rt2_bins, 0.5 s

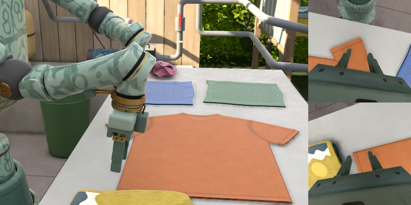R 499 -243 867, -16 -1 -99, -4 100 0, 49. L 414 104 858, -21 -2 -98, -4 100 -1, 49. Base. Camera 712 -1006 1269, -17 93 -33, 98 18 0

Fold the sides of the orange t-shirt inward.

0 134 128 104 127 146 134 161 118 109 107 126 156 133 161 128 128 128
